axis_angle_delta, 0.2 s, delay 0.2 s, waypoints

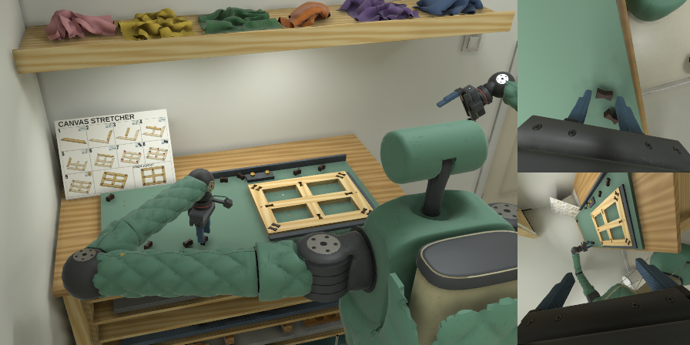R 631 -419 360, 3 86 -50, -10 -50 -86, 110. L 581 449 60, 0 0 -100, -86 51 0, 44. Base. Camera -743 615 1168, 81 -22 -55, -25 -97 0

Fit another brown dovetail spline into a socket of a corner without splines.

right position: 0.0 0.0 0.1; rotation: 0.97 -0.20 0.13 0.1
left position: -0.1 0.0 -0.9; rotation: -0.10 -0.25 0.96 0.5
base: 0.0 0.0 0.1
